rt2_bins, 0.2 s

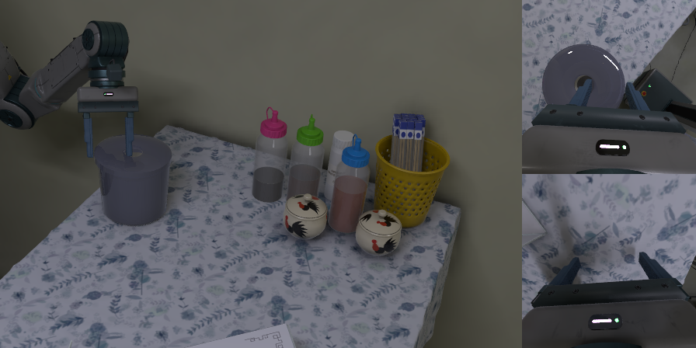R 684 -464 39, 0 0 -100, 0 -100 0, 110. L 509 240 137, 27 -41 -87, -81 -58 3, 62. Camera 1194 -844 943, -27 79 -55, 92 38 8

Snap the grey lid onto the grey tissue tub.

0 128 128 128 128 128 128 0 129 128 126 130 125 128 151
